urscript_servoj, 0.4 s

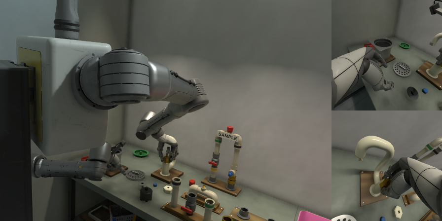R joints 86 0 -112 78 54 -74 134, 612 155 104, 1 0 -100, 93 -36 1, 24, tips 15 30 134, 27 69 136, 6 70 136, -11 47 60. L joints -18 16 -51 120 -55 -94 140, 372 196 91, 63 -8 -77, -12 -99 0, 33, tips 13 -17 134, 16 -85 136, 7 -47 80, -11 -44 71. Torso joints 859. Base. Camera -203 -706 633, 65 72 -23, 75 -65 9
servoj([1.4938, 0.0026, -1.9633, 1.3560, 0.9411, -1.2873, 2.3427]) # right
rq_move(197) # right
set_thumb([0.015, 0.030, 0.134]) # right
set_index([0.027, 0.069, 0.136]) # right
set_middle([0.006, 0.070, 0.136]) # right
set_ring([-0.011, 0.047, 0.060]) # right
servoj([-0.3071, 0.2849, -0.8979, 2.0880, -0.9612, -1.6442, 2.4374]) # left
rq_move(174) # left
set_thumb([0.013, -0.017, 0.134]) # left
set_index([0.016, -0.085, 0.136]) # left
set_middle([0.007, -0.047, 0.080]) # left
set_ring([-0.011, -0.044, 0.071]) # left
set_torso([0.859])
set_base([0.000, 0.000, 0.0000])

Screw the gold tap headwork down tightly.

servoj([1.4961, 0.0145, -1.9784, 1.3934, 0.8853, -1.2948, 2.3869]) # right
rq_move(189) # right
set_thumb([0.015, 0.029, 0.134]) # right
set_index([0.027, 0.070, 0.135]) # right
set_middle([0.006, 0.072, 0.135]) # right
set_ring([-0.011, 0.046, 0.060]) # right
servoj([-0.3071, 0.2854, -0.8974, 2.0878, -0.9603, -1.6435, 2.4378]) # left
set_thumb([0.013, -0.018, 0.134]) # left
set_middle([0.006, -0.047, 0.080]) # left
set_ring([-0.011, -0.044, 0.070]) # left
